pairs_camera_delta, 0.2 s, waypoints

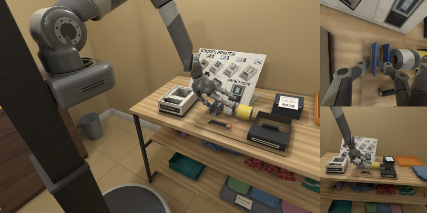R 283 -15 957, 49 68 54, 73 1 -68, 13, tips 0 -20 176, 30 125 157, 0 17 178, -30 125 157. Base. Camera 572, -11 -85 -52

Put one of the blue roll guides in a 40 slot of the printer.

position x=+0 y=+0 z=-1 rotation rx=+0.0 ry=+0.1 rz=+0.0 grip=-1 thumb thumb_x=+0 thumb_y=+2 thumb_z=+0 index index_x=+0 index_y=+0 index_z=+0 middle middle_x=+0 middle_y=-2 middle_z=+0 ring ring_x=+0 ring_y=+0 ring_z=+0 | base forward=+0 left=+0 turn_left=+0.0
